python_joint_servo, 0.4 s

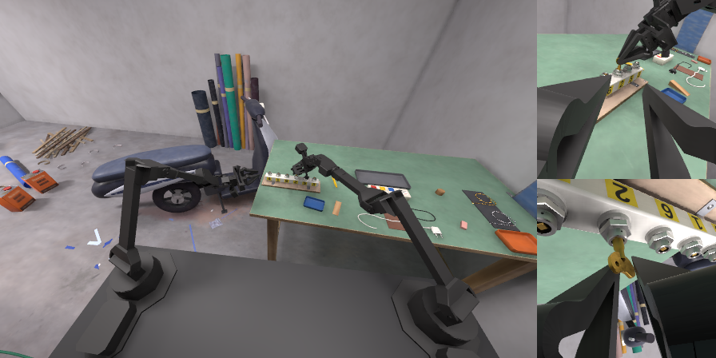R joints 35 58 34 2 49 -3, 643 -57 899, 50 39 -77, -60 80 2, 11. L joints 20 33 105 127 58 33, 539 144 947, 45 -89 -5, -89 -45 0, 26. Camera -124 10 1514, 74 8 -66, 11 -99 0
right.servo_j([0.607, 1.015, 0.591, 0.043, 0.853, -0.044])
right.gripper.move(0.011)
left.servo_j([0.356, 0.572, 1.832, 2.209, 1.011, 0.568])
left.gripper.move(0.026)

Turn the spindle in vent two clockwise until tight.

right.servo_j([0.597, 1.014, 0.594, 0.044, 0.848, 0.749])
